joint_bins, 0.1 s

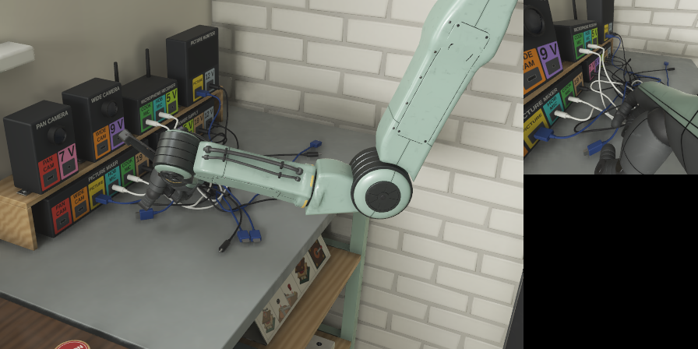R joints -25 12 91 -47 -91 120, 639 71 56, 53 0 -85, 0 -100 0, 16, tips 22 32 129, 23 82 130, 8 53 90, -14 49 80. Torso joints 693. Base. Camera -47 1004 707, 39 -80 -46, -90 -45 2

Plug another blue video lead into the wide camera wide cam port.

128 127 129 128 128 128 37 128 128 128 128 128 128 128 128 128 128 128 128 128 128 128 128
